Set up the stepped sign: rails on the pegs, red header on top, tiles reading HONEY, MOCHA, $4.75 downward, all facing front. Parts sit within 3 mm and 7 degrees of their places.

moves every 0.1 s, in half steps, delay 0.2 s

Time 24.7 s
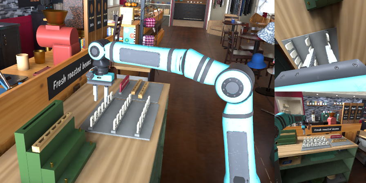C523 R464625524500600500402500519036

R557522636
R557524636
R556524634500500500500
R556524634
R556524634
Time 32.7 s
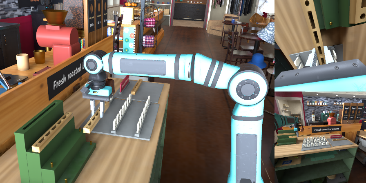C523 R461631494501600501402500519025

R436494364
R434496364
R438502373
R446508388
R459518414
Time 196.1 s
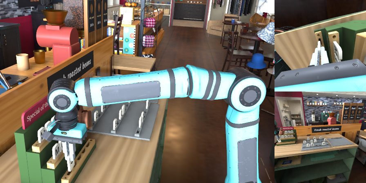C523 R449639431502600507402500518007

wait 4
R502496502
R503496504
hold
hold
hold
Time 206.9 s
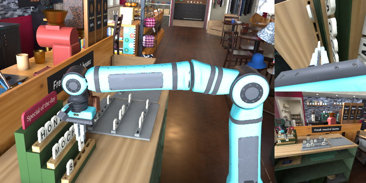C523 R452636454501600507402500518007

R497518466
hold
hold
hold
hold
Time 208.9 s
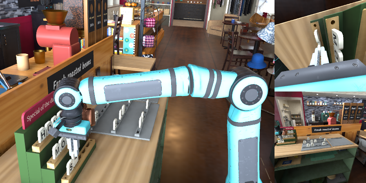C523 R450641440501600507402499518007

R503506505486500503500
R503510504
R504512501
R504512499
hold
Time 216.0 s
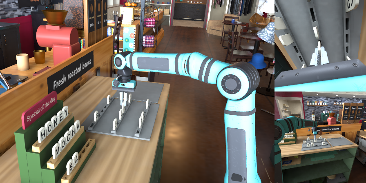C523 R487642557500600500402500518007

R469420422502500500500
R458448396502500500500
R452476375
R450496365502500500500
R449510359502500500500
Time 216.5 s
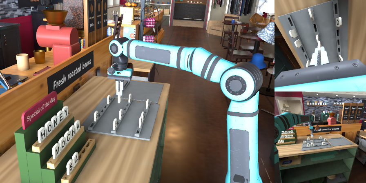C523 R481626544500600501402500518007

R450516357
R451516355502500500500
R455516354
R455514354502500502500
R455512354
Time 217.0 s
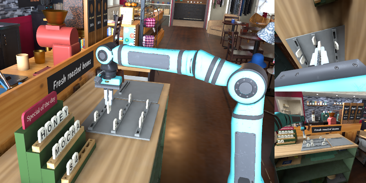C523 R471628516501600504402501519007

R457510354
R458508353502498500500
R462508353
R462510351502500500500
R464516350
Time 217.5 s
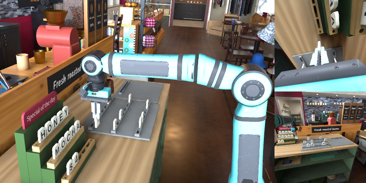C523 R462630488501600506402500518007

R465520354500500500500
R469530367
R475536389
R484536422
R492532453
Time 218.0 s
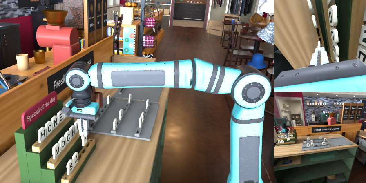C523 R454634459502600507402500518007

R498522478
hold
hold
hold
R502498500
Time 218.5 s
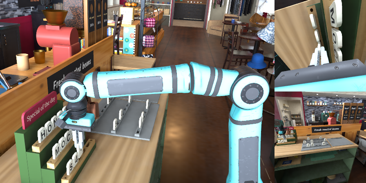C523 R453640451501600506402500518007

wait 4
R505496503
hold
hold
hold
R502498500
hold
hold
R502498500502500502500
R502500500
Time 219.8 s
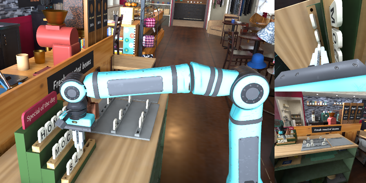C523 R453640451501600506402500518007

R502502500503500504500
R502504500
R502504500
R502504500
R502504500496500501500
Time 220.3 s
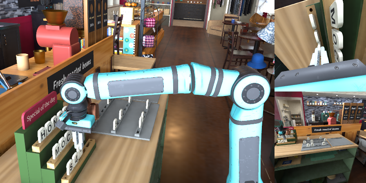C523 R452641451500600508402499518007

R502506502492500502500
R503508505486500503500
R505508505486500503500
R505510503
R504510501
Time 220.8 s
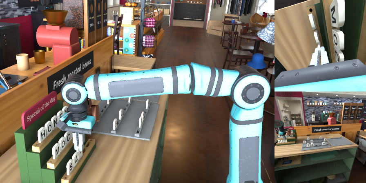C523 R452642451499600503402499518007

R502510500
hold
hold
hold
R504498501
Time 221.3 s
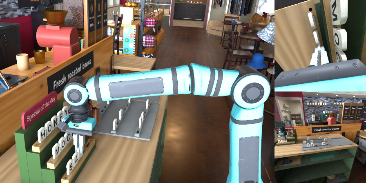C523 R452645451499600500402499518007

hold
hold
R502498500500500500513
hold
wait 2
R502490502
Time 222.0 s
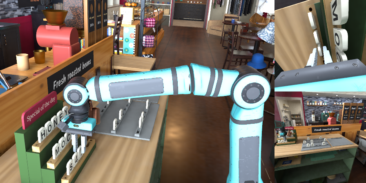C523 R452645451499600500402499518020

R502478502
R505464505
R512454510
R523452526
R544456553
R565468579
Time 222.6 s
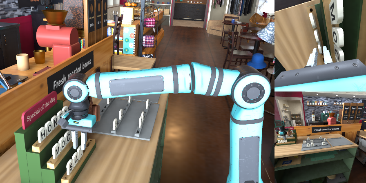C523 R453641452499600500402499518020

R581480599
R587492610
R590500616
R591508618
R591512618
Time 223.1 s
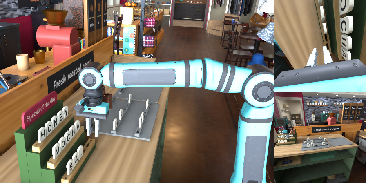C523 R464635467499600500402499518020

R591514618502500498500
R591516618
R590518616
R590518616
R592516615
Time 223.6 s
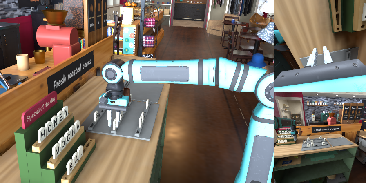C523 R482638490499600500402499518020

R591512618
R588512614
R580508603
R568506585
R550506562500500498500
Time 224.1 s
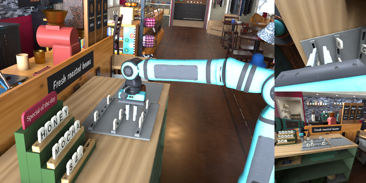C523 R499641513499600500402499518020

R533506539
R518504521
R508500509502500500500
hold
R502498500
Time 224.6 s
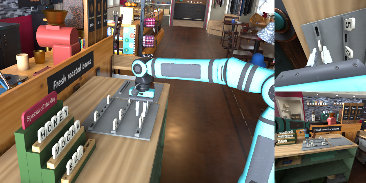C523 R509643525500600499402500518020

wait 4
R500498498
hold
hold
hold
R502510498
R500522498
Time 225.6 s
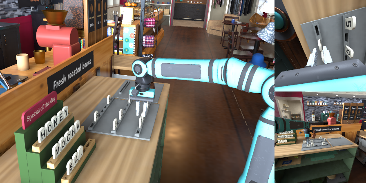C523 R509643526500600500402500518020

R500530498
R500530498
R502524498
R502516498
hold
